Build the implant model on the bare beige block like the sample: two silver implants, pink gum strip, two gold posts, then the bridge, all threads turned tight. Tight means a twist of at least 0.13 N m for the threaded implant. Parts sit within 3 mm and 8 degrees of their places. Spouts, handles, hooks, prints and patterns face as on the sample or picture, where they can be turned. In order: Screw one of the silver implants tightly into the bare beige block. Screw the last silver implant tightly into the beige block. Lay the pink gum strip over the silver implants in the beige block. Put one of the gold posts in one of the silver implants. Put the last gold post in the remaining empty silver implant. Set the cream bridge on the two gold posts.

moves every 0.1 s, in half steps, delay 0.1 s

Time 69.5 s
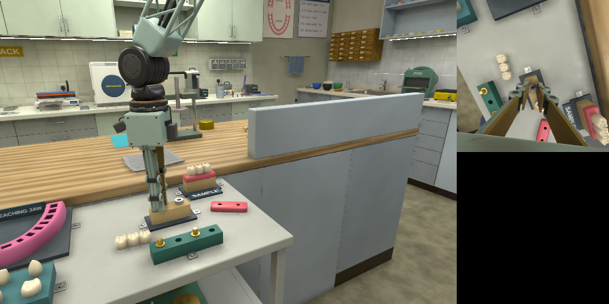C518 R452586412500600500502500600022e526414381

R501502498500502500524
hold
hold
hold
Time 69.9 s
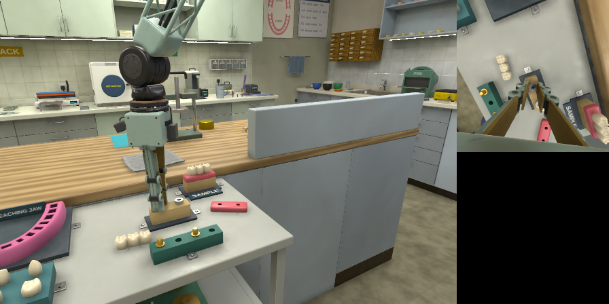C518 R452586411500600500503500600035e526414381

R499502502
hold
R499500502
R500490500
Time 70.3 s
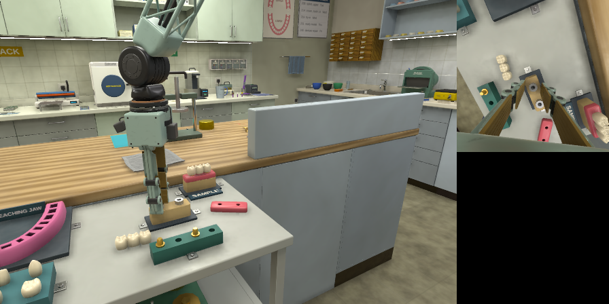C518 R452586411500600500503500600046e526414381

R503478500
R515468504
R531466512
R559472522
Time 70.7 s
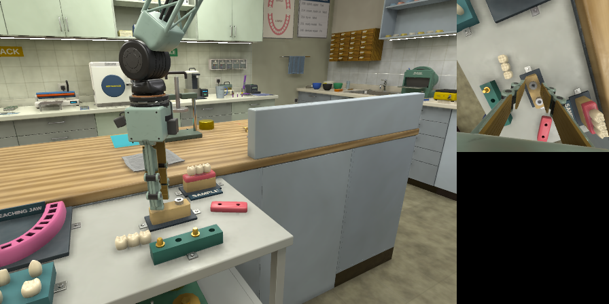C518 R454581412500600500503500600046e530409381

R582482529
R595492532498502499500
R596500533
R595508532500504497500
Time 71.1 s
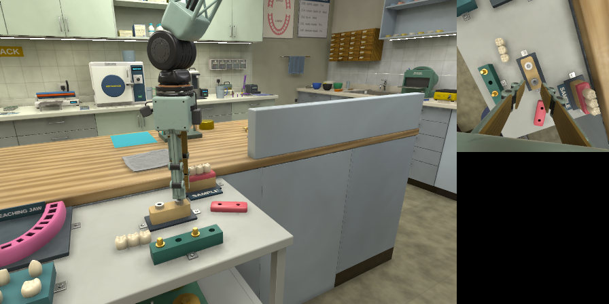C518 R472578418499600500504500600046e541401385

R595514532
R589522530
R578528527500502497500
R558534521501504496500
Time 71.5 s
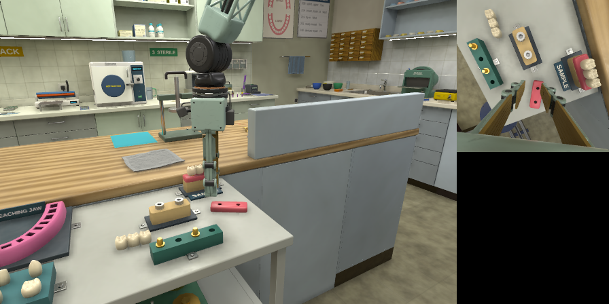C518 R491581425499600500505501600046e548398392

R540536514
R518530507
R507520503
R502510501
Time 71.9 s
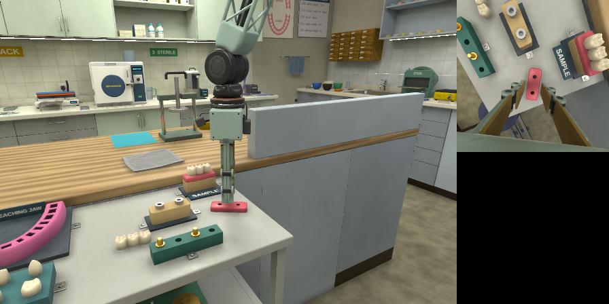C518 R499588427500600500507500600046e547401396

hold
hold
hold
R500506500500500500513
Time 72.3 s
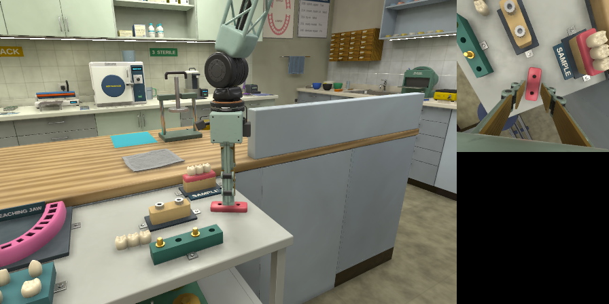C518 R499589427500600500507500600046e547401396

R500514500
R500522500
R500524500
R500522500
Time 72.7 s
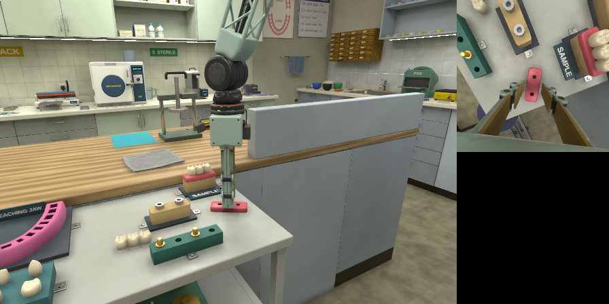C518 R499592427500600500507500600059e545404397

R500520500
hold
R500504500
hold
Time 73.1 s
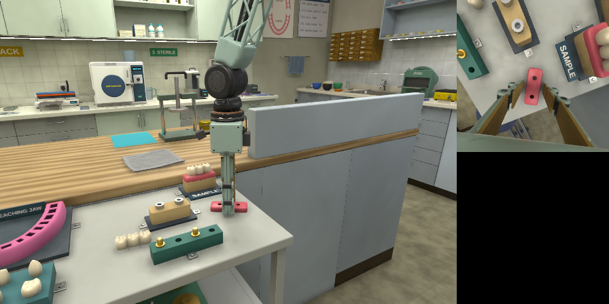C518 R499595427501600500507500600059e543406398

hold
R500500500500500500477
hold
hold
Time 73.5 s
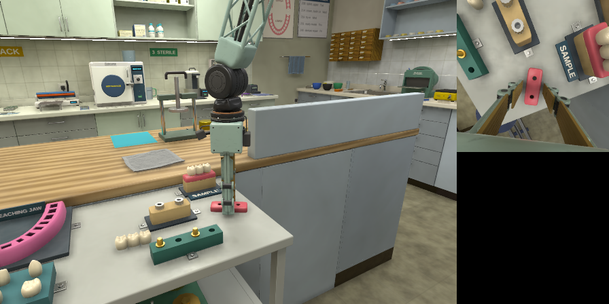C518 R499595427500600500507500600055e543406398

hold
hold
hold
R500498500500500500494
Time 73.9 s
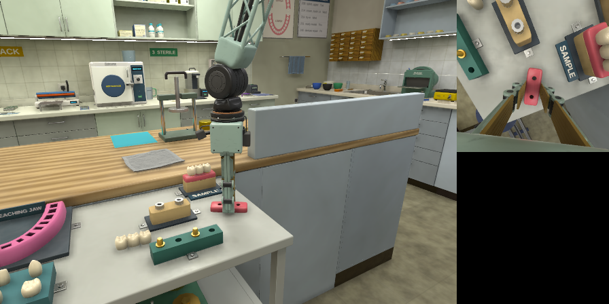C518 R499595427500600500507500600040e543406398

R500486500
R498472499
R484450495500496500500
R465436490500490500500
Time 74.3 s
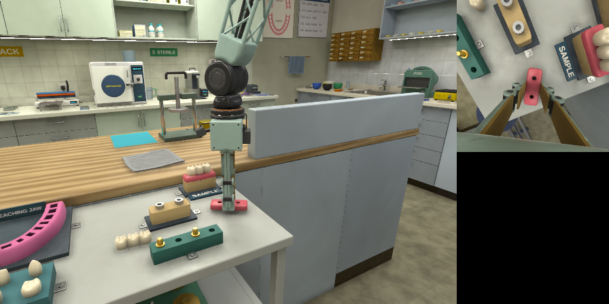C518 R498591427500600500507500600040e546402395

R439436480498480499500
R419450473500472500500
R404468469500462500500
R400478468499454502500
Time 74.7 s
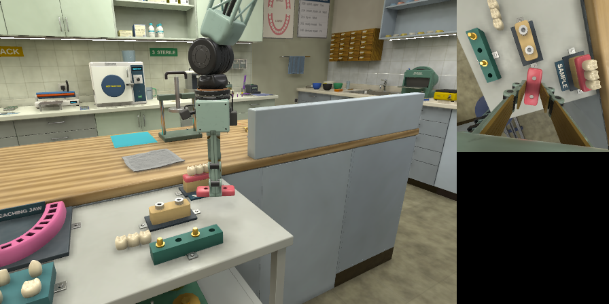C518 R484579423501600500490500600040e544400387

R403488468499456502500
R410496472499462504500
R425506476499472504500
R443514482499480504500
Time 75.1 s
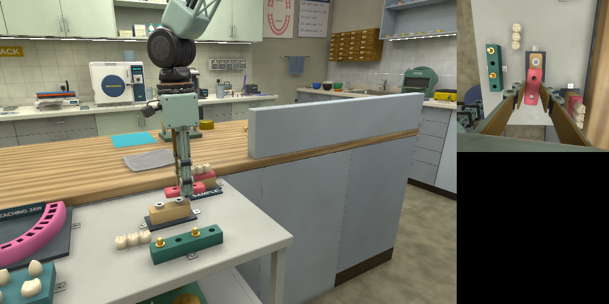C518 R464577416502600500461500592040e534406382

R466518491
R487516497
R498512499
hold
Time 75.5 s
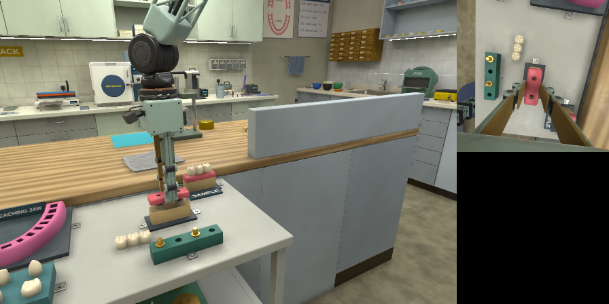C518 R458580415500600500455500589040e531409382

R500500500500500500500
hold
R500500500
R500504500500498500500
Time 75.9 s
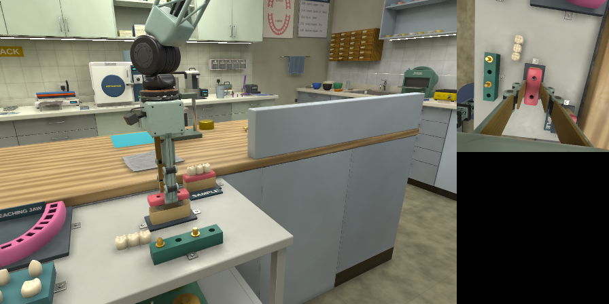C518 R458580415500600500455500589040e531409382

R500506500
R500510500
R500512500
R500514500
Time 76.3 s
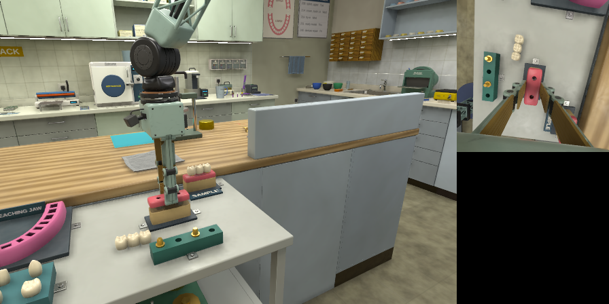C518 R458582414500600500454500589040e530410383

R500514500
R500512500
R500510500
hold
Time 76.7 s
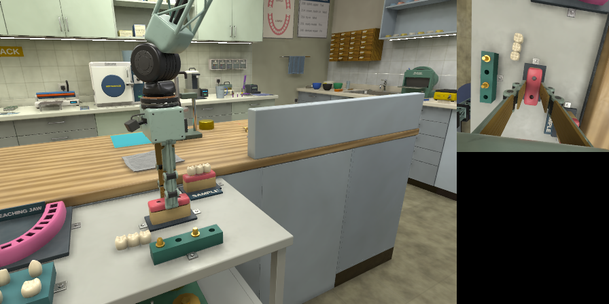C518 R458585415500600500454500589040e529411383

hold
R500502500500500500511
hold
hold
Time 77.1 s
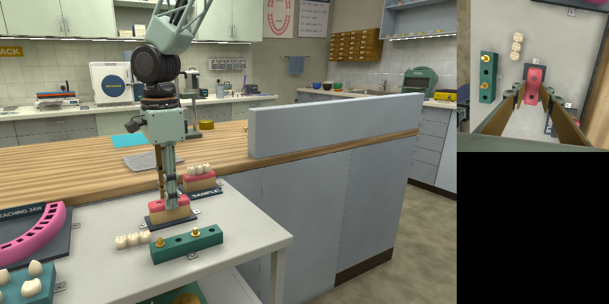C518 R458585414500600500454500589043e529411383

hold
R500496500
R500488500
R501476498
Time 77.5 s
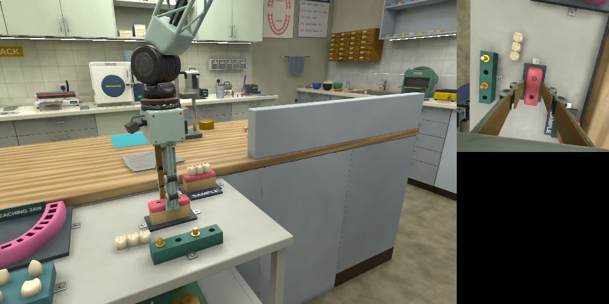C518 R458585414500600500454500589051e529411383

R510464488
R520458472
R534464448
R550478428
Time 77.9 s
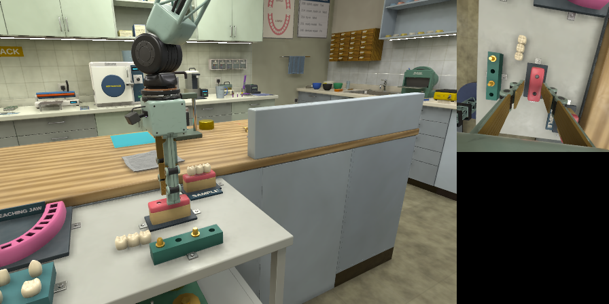C518 R461577410500600500454500589051e535404378

R559494417
R559504414
R554520420
R548532431
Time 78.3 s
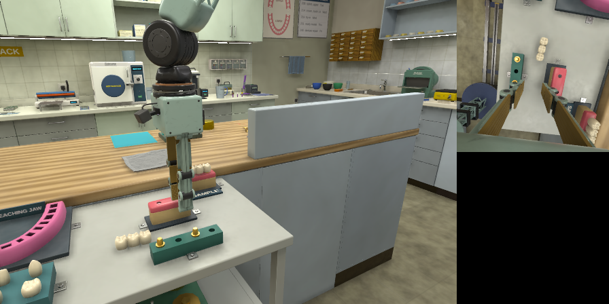C518 R473576393499600501454498589051e540396368

R533542455497502497500
R516546477
R505540494
R501526498
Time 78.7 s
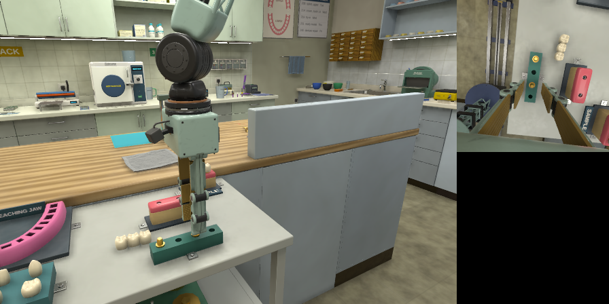C518 R479585384499600501455499589051e536399366

R500510500
hold
hold
hold
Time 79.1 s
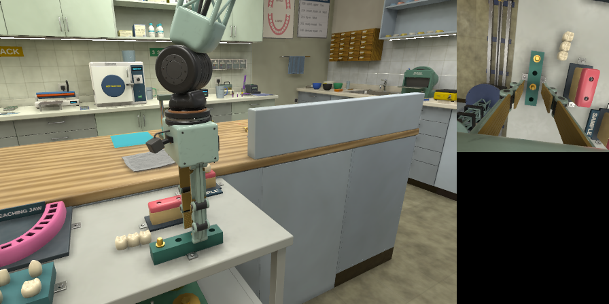C518 R479587384500600500455500589051e535400367

R500500500500500500460
R500500500500500500460
R500500500500500500460
R500500500500500500461
hold
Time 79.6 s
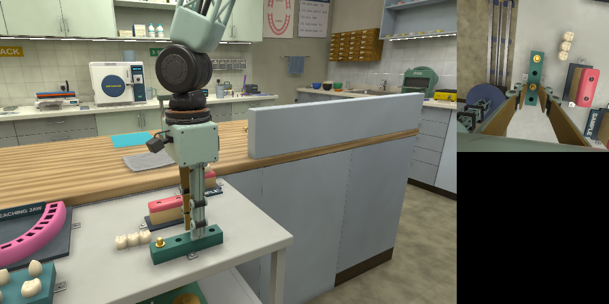C518 R479587384500600500455500589018e535400367

hold
hold
hold
R500494500
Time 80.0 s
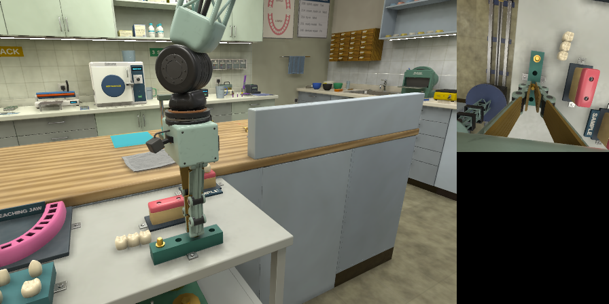C518 R479587384500600500455500589011e535400367

R500484500
R499468504
R496454512
R487448533
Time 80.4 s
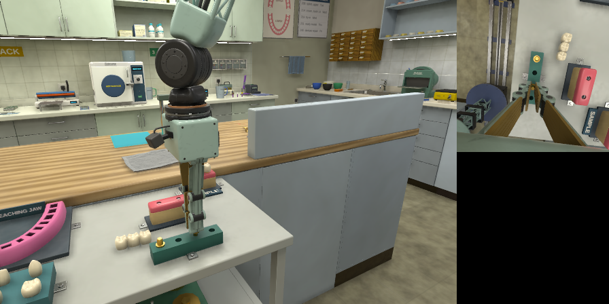C518 R479583385500600500455500589010e539396366

R474452558
R463466578
R460476586
R461488587
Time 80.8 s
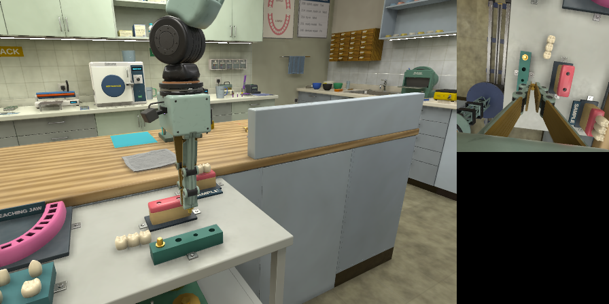C518 R473573398501600499455501589010e541397373

R464498584
R468506572
R475512554
R484516536
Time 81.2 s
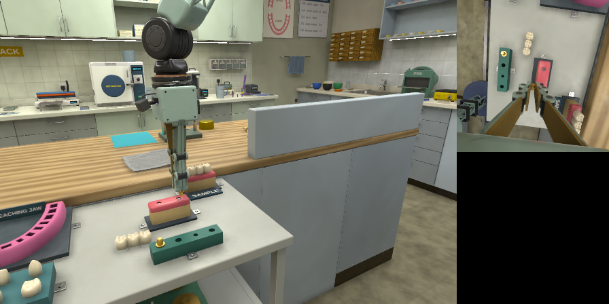C518 R466573414501600498455502589010e538403382

R491516518
R496514505
hold
hold
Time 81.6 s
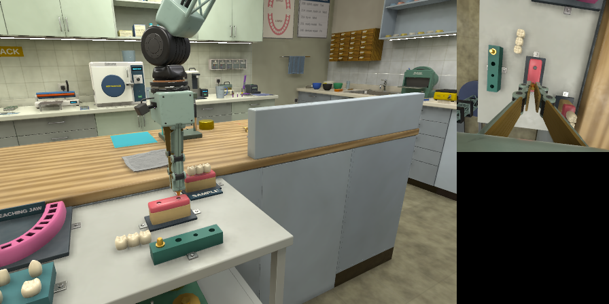C518 R464576417500600500455500589010e536404383

hold
hold
R500504500
R500508500
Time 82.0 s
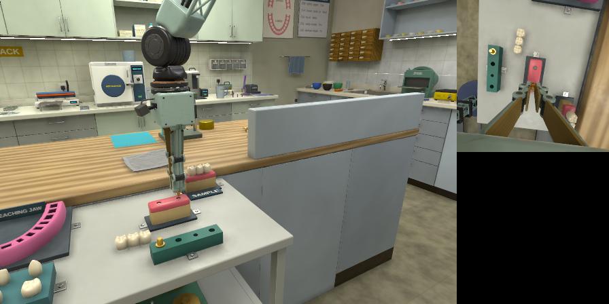C518 R464576417500600500455500589010e536404383

R500512500
R500514500
R500516500
R500518500
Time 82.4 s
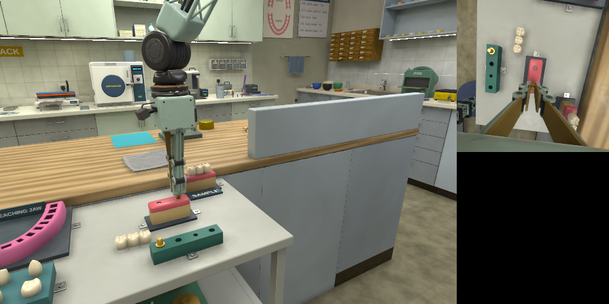C518 R464579417500600500455500589010e535406384

R500516500
R500514500
hold
hold
